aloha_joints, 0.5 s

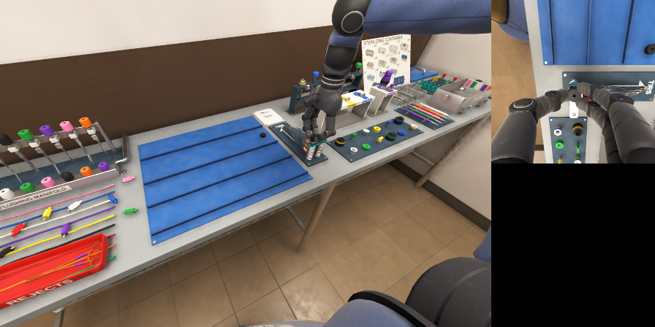R joints 134 59 -127 120 -81 19 138, 627 -405 121, 0 0 -100, 99 14 0, 13, tips 0 -19 177, 15 16 178, -15 15 178. Torso joints 602. Base. Head -14 44. Camera 134 -28 537, 69 -17 -70, -24 -97 0
[2.338, 1.024, -2.216, 2.102, -1.412, 0.331, 2.410, 0.08, 0.000, -0.019, 0.177, 0.015, 0.016, 0.178, -0.015, 0.015, 0.178, 0.602, 0.000, 0.000, 0.000, -0.246, 0.770]

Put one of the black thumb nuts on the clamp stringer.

[2.314, 1.027, -2.188, 2.105, -1.425, 0.322, 2.909, 0.00, 0.000, -0.010, 0.174, 0.015, 0.009, 0.176, -0.015, 0.010, 0.176, 0.602, 0.000, 0.000, 0.000, -0.244, 0.771]
